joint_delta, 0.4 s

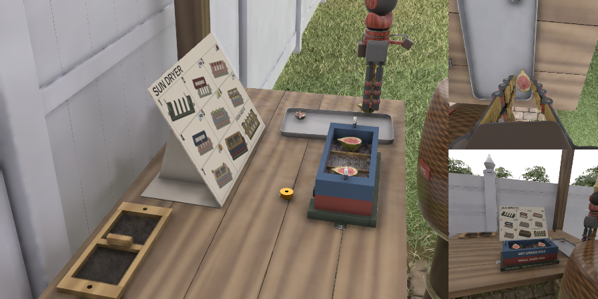R joints 52 9 33 123 0 14 -40, 255 -286 67, 0 0 -100, -21 -98 0, 36. Torso joints 286. Camera 737 1114 672, -4 -88 -47, -100 6 -2

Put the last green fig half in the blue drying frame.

R400409462560500571615498
